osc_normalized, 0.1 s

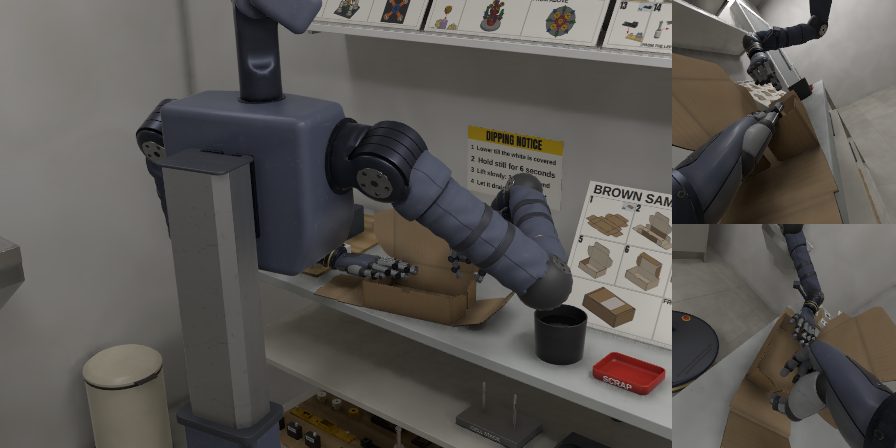R 443 -206 108, 0 2 -100, 1 100 2, 16, tips 15 25 124, 15 69 126, 6 43 74, -10 41 66, -21 39 59. L 461 15 -3, -8 -58 -81, -9 82 -57, 27, tips 55 -105 74, 26 -140 101, 4 -153 102, -18 -145 97, -40 -121 86. Base. Camera -1136 -871 878, 79 49 -36, 51 -86 -4

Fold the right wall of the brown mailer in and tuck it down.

[0.000, 0.000, 0.000, 0.000, 0.000, 0.000, 0.67, 0.000, 0.000, 0.000, 0.000, 0.000, 0.000, 0.000, 0.000, 0.000, 0.000, 0.000, 0.000, 0.000, 0.000, 0.000, 0.000, 0.000, 0.000, 0.000, 0.000, 0.000, 0.39, 0.000, 0.000, 0.000, 0.000, 0.000, 0.000, 0.000, 0.000, 0.000, 0.000, 0.000, 0.000, 0.000, 0.000, 0.000, 0.000, 0.000, 0.000]
